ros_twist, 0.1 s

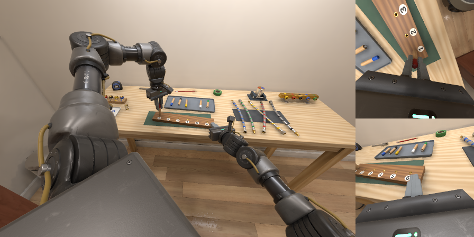R 593 353 33, 45 83 -33, 88 -47 0, 0. L 430 612 83, 0 0 -100, -100 0 0, 13. Camera 103 65 535, 49 58 -65, 76 -64 0

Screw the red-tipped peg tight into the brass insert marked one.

right_twist: {linear: {x: 0.000, y: 0.000, z: 0.000}, angular: {x: 0.00, y: 0.00, z: 0.00}}
right_gripper: {position: 0.000}
left_twist: {linear: {x: 0.000, y: 0.000, z: 0.000}, angular: {x: 0.01, y: 0.01, z: 0.36}}
left_gripper: {position: 0.028}
